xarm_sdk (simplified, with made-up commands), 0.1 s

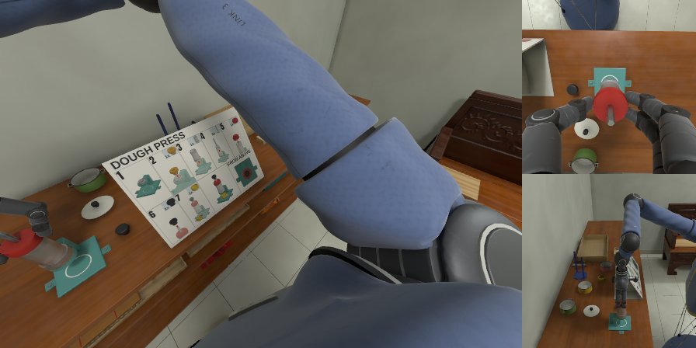R 529 321 981, 0 0 -100, -19 98 0, 49, tips 0 -36 176, 15 36 178, -15 36 178. Base. Camera 124 -43 1354, 58 -36 -73, -52 -85 0
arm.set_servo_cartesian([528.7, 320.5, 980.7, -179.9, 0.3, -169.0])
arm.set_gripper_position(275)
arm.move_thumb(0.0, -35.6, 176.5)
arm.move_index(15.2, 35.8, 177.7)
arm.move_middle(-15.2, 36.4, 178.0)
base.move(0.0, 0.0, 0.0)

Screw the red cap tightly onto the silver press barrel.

arm.set_servo_cartesian([528.3, 322.0, 981.9, -179.9, 0.2, -191.0])
arm.set_gripper_position(192)
arm.move_thumb(0.0, -18.7, 171.7)
arm.move_index(15.2, 23.5, 174.9)
arm.move_middle(-15.2, 23.2, 175.1)
base.move(0.1, 0.0, 0.0)
